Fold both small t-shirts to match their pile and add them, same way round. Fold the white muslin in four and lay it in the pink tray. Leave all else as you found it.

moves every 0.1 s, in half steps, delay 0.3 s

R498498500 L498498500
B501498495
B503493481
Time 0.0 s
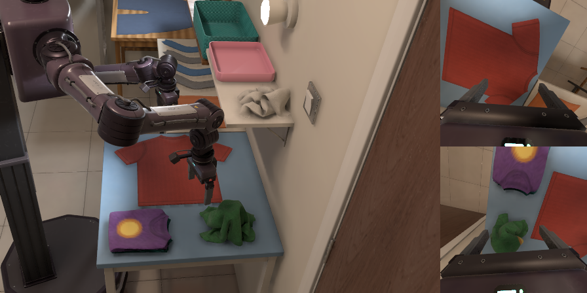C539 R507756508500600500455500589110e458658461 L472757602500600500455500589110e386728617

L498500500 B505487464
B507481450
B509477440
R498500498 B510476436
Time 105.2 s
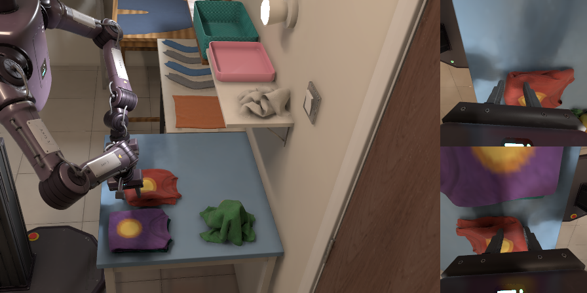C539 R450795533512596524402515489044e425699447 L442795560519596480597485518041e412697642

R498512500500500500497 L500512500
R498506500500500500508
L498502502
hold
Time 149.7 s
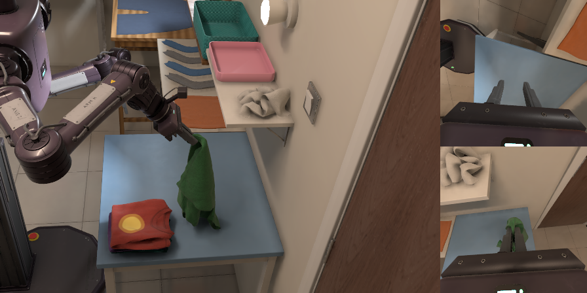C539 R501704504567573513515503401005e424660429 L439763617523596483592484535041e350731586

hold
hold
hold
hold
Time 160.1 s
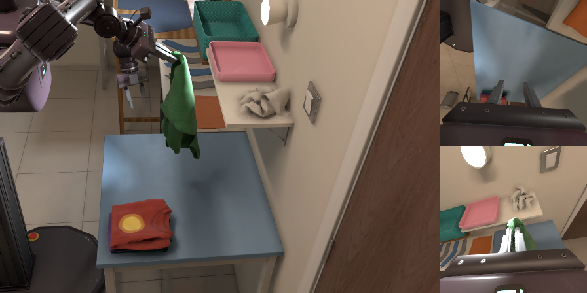C539 R482663546581554523514520403005e425607459 L445751608527589462592489539041e362690669

hold
R496498497
R497498495
hold
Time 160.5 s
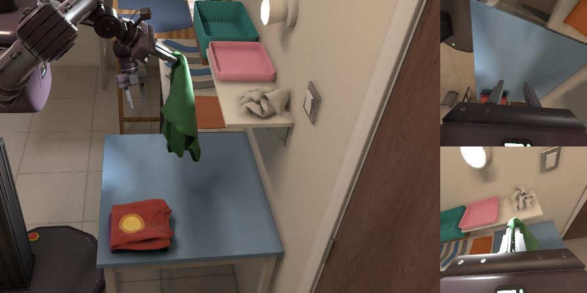C539 R482663546581554523514520403005e425607459 L446751608527589462592489538041e362690669

R497498495
hold
hold
hold
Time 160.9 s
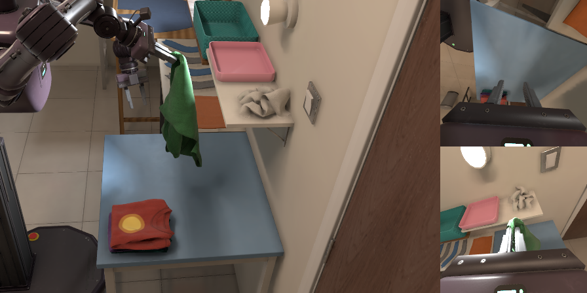C539 R482663546581554523515520403005e425607458 L446751608527589462592489538041e362690669

hold
hold
hold
hold
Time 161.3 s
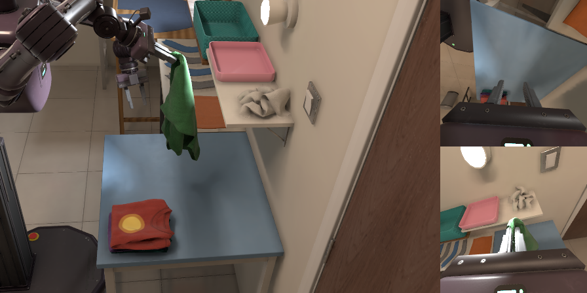C539 R482663545581554523515520403005e425607458 L446751608527589462592489538041e362690669

hold
hold
hold
hold
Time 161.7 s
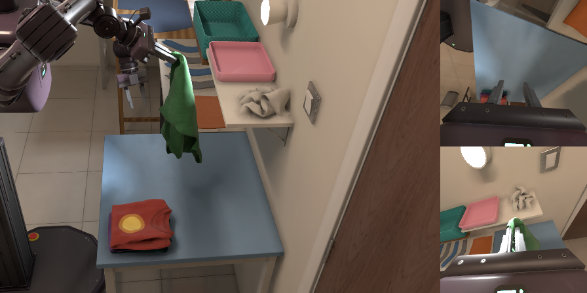C539 R482663545581554523515520403005e425607458 L446751608527589462592489538041e362690669

hold
hold
hold
hold
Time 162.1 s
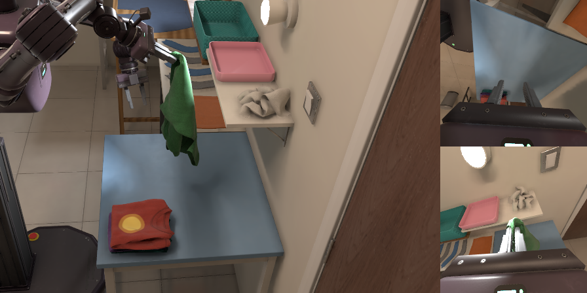C539 R482663545581554523515520403005e425607458 L446751608527589462592489538041e362690669

hold
hold
hold
hold
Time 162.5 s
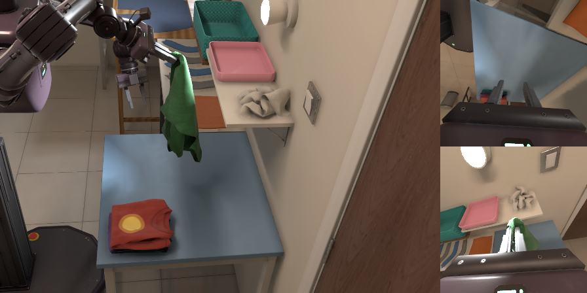C539 R482663545581554523515520403005e425607458 L446751608527589462592489538041e362690669

hold
hold
hold
hold
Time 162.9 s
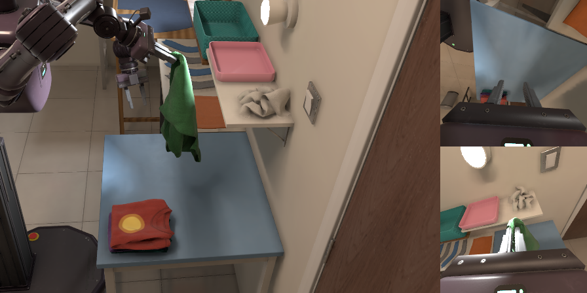C539 R482663545581554523515520403005e425607458 L446751608527589462592489538041e362690669

hold
hold
hold
hold
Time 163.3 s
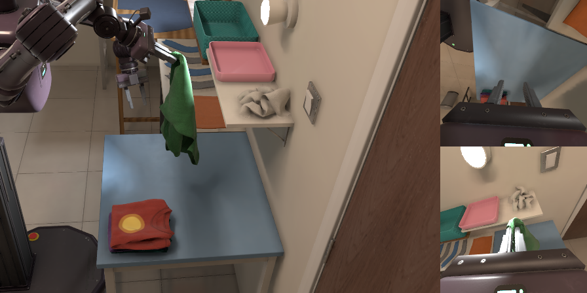C539 R482663545581554523515520403005e425607458 L446751608527589462592489538041e362690669

hold
hold
hold
hold
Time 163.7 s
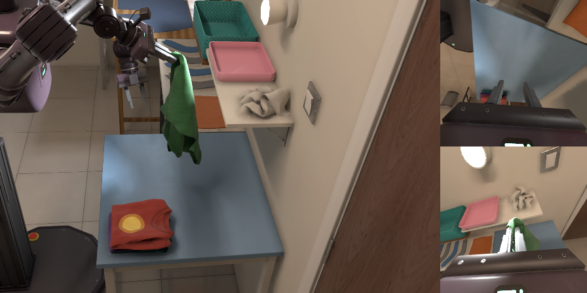C539 R482663545581554523515520403005e425607458 L446751608527589462592489538041e362690669

hold
hold
hold
hold
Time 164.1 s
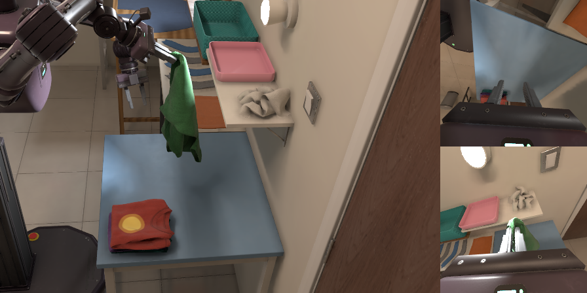C539 R482663545581554523515520403005e425607458 L446751608527589462592489538041e362690669

hold
hold
hold
hold
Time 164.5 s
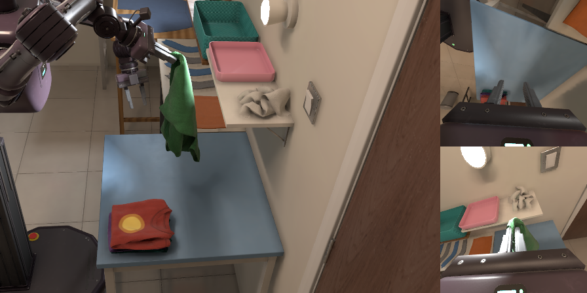C539 R482663545581554523515520403005e425607458 L446751608527589462592489538041e362690669

hold
hold
hold
hold
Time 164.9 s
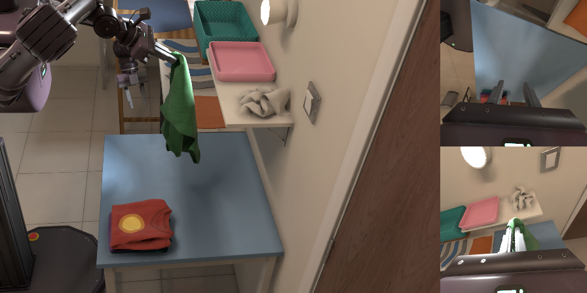C539 R482663545581554523515520403005e425607458 L446751608527589462592489538041e362690669

hold
L496496497
L497486491496498499500
L498472486492496499500
L502454476486492496500
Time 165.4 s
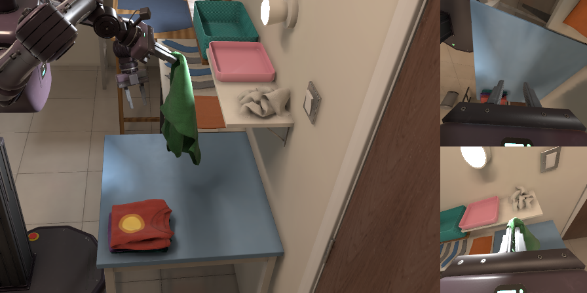C539 R482663545581554523515520403005e425607458 L446751608527589462592489539041e362689669

L503442468483490493503
L502438464481490493500
L504436462479488493500
L509438459479488493500
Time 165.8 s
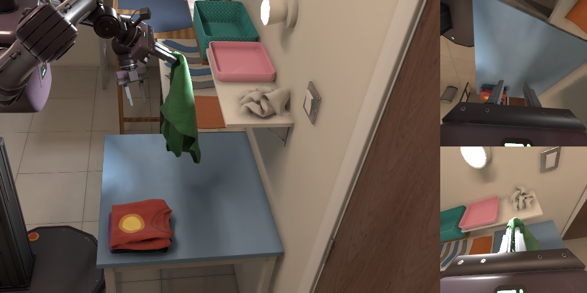C539 R482663546581554523515520403005e425607458 L446743604531585457590490543041e360687670

L511442457479488493500
L513446457479488493500
L515450458479490493500
L517452456481494493500
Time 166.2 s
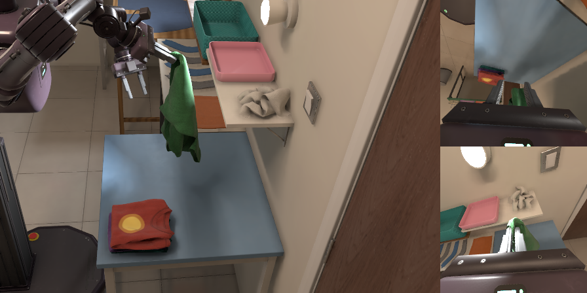C539 R482663545581554523515520403005e425607458 L448730596539576447585493553044e358685671

L519454454483496491500
L520456451483498491500
L522458449485498492500
L525458447485500490500
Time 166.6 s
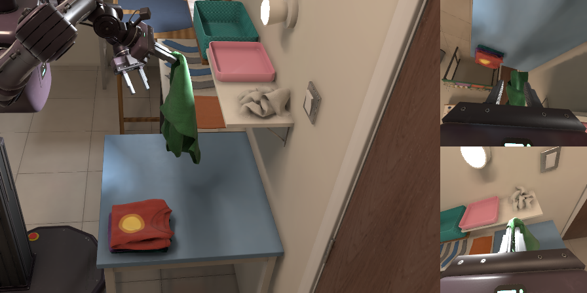C539 R482663545581554523515520403005e425607458 L452719587547565440581497559044e360690669

L525460447485500490500
L527464446485500492500
L527466444485500492500
L529468442485500492500
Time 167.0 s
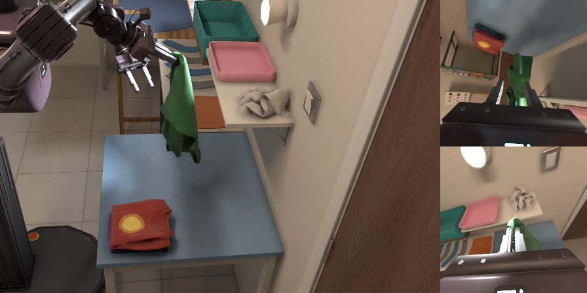C539 R482663545581554523514520403005e425607458 L457710576551554433580498560044e367698664

L529472444487500492500
L523478455489500492500
L515484468493498495500
L507492483
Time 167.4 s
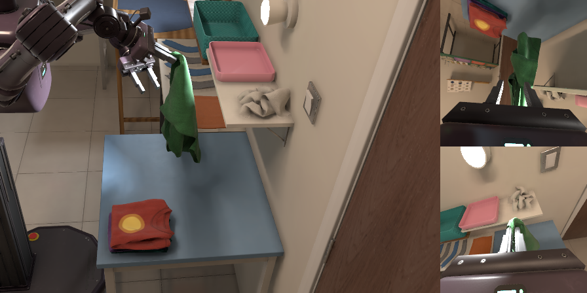C539 R482663545581554523514520403005e425607458 L464703563554543428580500560044e377706657

L499498494498500498500
hold
L498498502
L498498500
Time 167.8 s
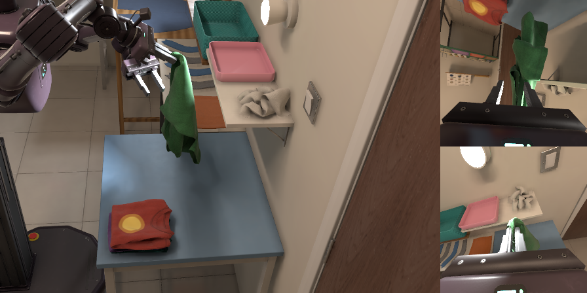C539 R482663545581554523515520403005e425607458 L468701558556538426580500560044e380709653

L501500494
L504504490
L508506485
L511508480
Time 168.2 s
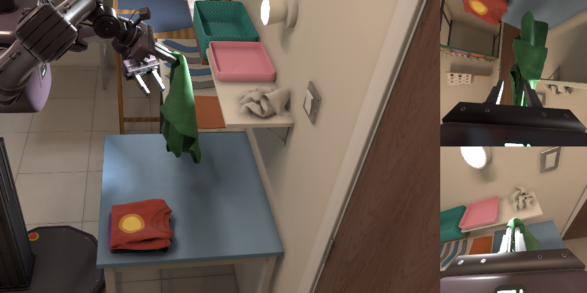C539 R482663545581554523515520403005e425607458 L467701558556537426580500560044e380709653

L514510478
L514508478
L512510478
L512510478500500500497
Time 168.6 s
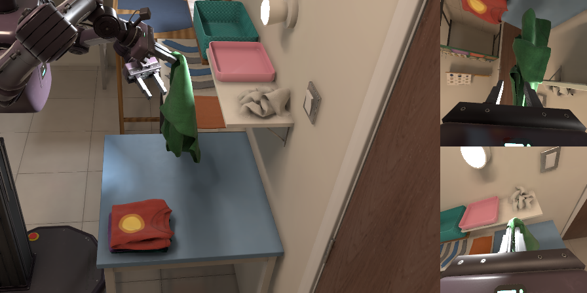C539 R482663545581554523514520403005e425607458 L470703554556538426580500560044e383711650

L512510476
L514508478
L514510478
L511508480
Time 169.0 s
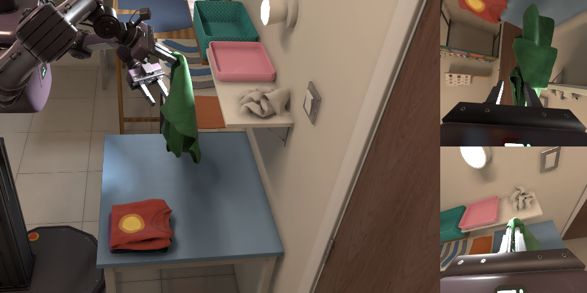C539 R482663545581554523514520403005e425607458 L473705549556537426580500560044e386713646

L509506483
L506504489
L501502494500500500497
L498498498500500500509
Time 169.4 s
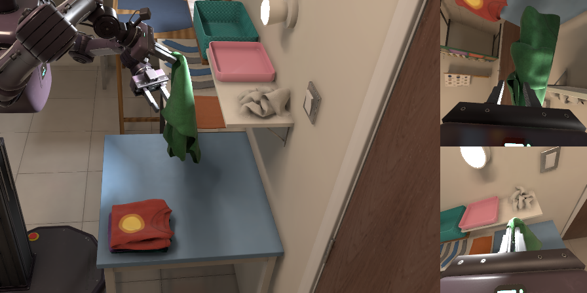C539 R482663545581554523514520403005e425607458 L477707545556538426580500560041e389715642

L496498499
hold
hold
hold
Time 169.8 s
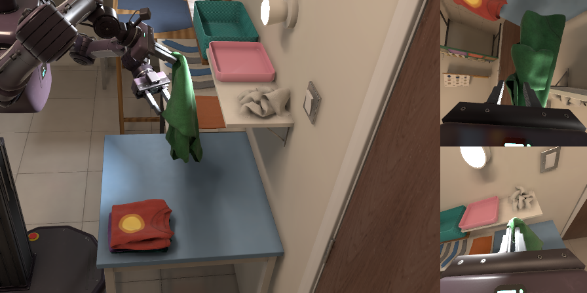C539 R482663545581554523515520403005e425607458 L478708543556538426580500560041e390715642

hold
hold
hold
hold
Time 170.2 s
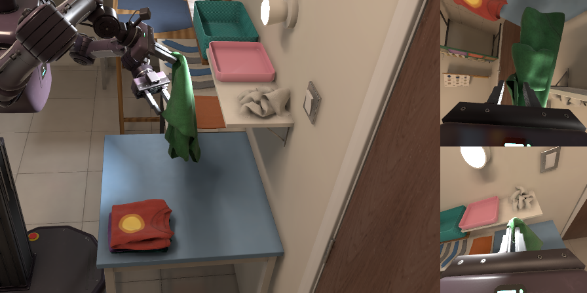C539 R482663545581554523515520403005e425607458 L477708543556538426580500560040e390715642

hold
hold
hold
hold
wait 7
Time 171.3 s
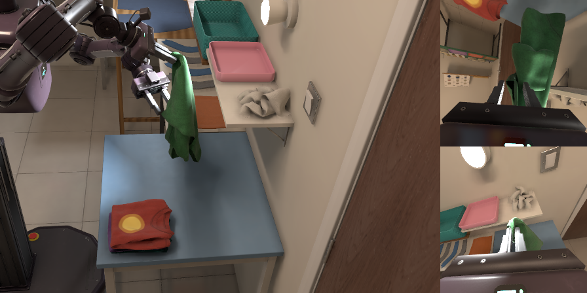C539 R482663545581554523515520403005e425607458 L477708543556538426580500560040e390715642

hold
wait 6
L493498505
L488496512500500500497
L483492518500500500496
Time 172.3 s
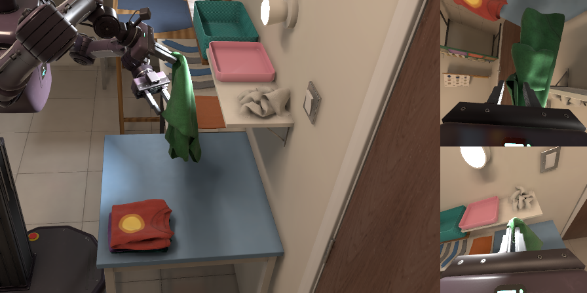C539 R482663545581554523515520403005e425607458 L477708543556538426580500560040e390715642

L481490519
L481486515
L486484512
L493480505
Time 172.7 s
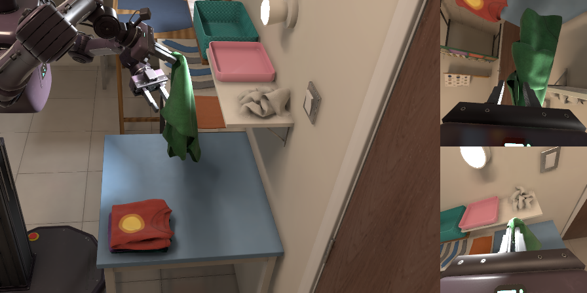C539 R482663545581554523515520403005e425607458 L475706547556538426580500560036e387714645

L498476500
L501476496
L501478494
L506486489
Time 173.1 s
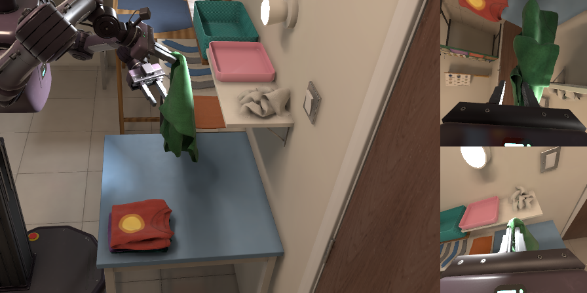C539 R482663545581554523515520403005e425607458 L473702548556538426580500560036e388713646

L508498485
L511504481
L513506480
L511506481
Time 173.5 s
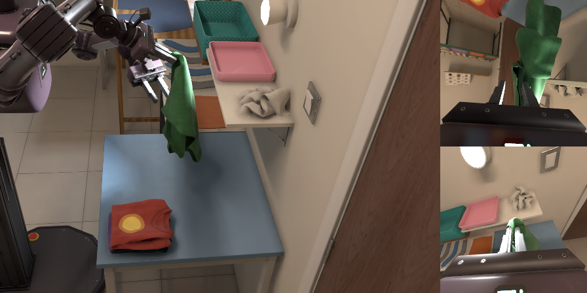C539 R482663545581554523515520403005e425607458 L475700546556538426580500560036e391712644

L508506487
L503504494
hold
hold
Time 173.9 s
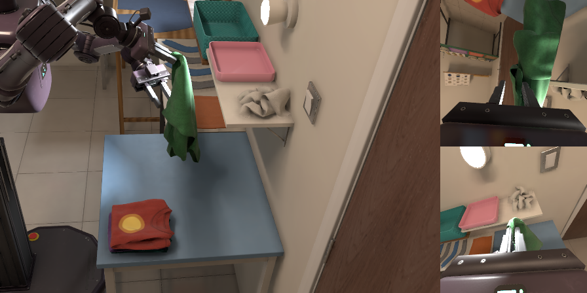C539 R482663545581554523514520403005e425607458 L478701543556538426580500560036e394713641

L498498500
hold
hold
hold
